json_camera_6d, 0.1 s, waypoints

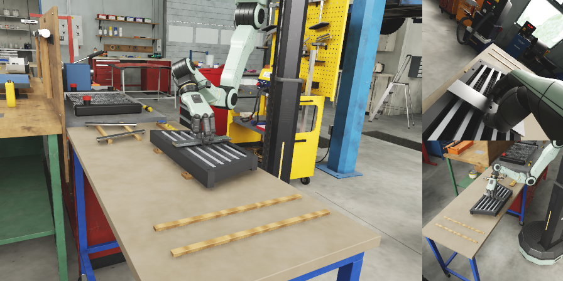R -29 -7 1172, -2 95 31, 46 28 -84, 31, tips 19 30 149, 31 79 151, 8 81 149, -13 51 68. Base. Camera 398, 5 -96 -28
{"arm": {"position": [-0.029, -0.007, 1.172], "rotation": [0.887, -0.128, 0.443, 0.461, 0.279, -0.843], "gripper": 0.031, "thumb": [0.019, 0.030, 0.149], "index": [0.031, 0.079, 0.151], "middle": [0.008, 0.081, 0.149], "ring": [-0.013, 0.051, 0.068]}, "base": [0.000, 0.000, 0.000]}

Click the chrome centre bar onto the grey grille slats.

{"arm": {"position": [-0.030, -0.003, 1.173], "rotation": [0.888, -0.128, 0.442, 0.460, 0.280, -0.843], "gripper": 0.017, "thumb": [0.021, 0.047, 0.145], "index": [0.030, 0.070, 0.148], "middle": [0.008, 0.074, 0.147], "ring": [-0.013, 0.050, 0.068]}, "base": [0.000, 0.000, 0.001]}
